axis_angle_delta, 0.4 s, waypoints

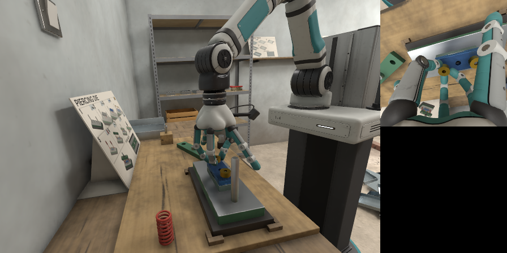R 562 84 903, -1 0 -100, 99 14 -1, 21, tips 0 -17 145, 104 -34 137, 12 15 145, -10 16 146, -105 -34 137. Base. Camera 795 458 1112, -38 -89 -26, -91 41 -6

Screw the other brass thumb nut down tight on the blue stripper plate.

position: 0.0 -0.1 0.1; rotation: -0.01 -0.01 -1.00 23.9; gripper: 2.1; index: 0.1 0.0 0.0; middle: 0.0 0.1 0.0; ring: 0.0 0.1 0.0; little: -0.2 -0.1 -0.1
base: 0.0 0.0 0.0
